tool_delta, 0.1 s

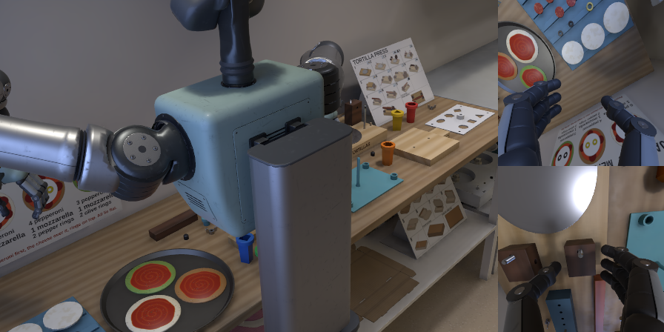R 214 852 1769, 2 100 -2, 66 -3 -75, 62, tips 0 -40 145, 23 39 146, 0 39 147, -23 38 147. L -588 639 1064, 1 100 1, -100 1 -2, 62, tips 0 41 144, 23 -39 146, 0 -39 147, -23 -39 147. Base. Camera 949, -4 47 88, 100 8 0

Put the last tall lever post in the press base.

R499502474500500500501t500499500i500501500m500500500r500500500 L500500500500500500501t500500500i500500500m500500500r500500500 B500500500
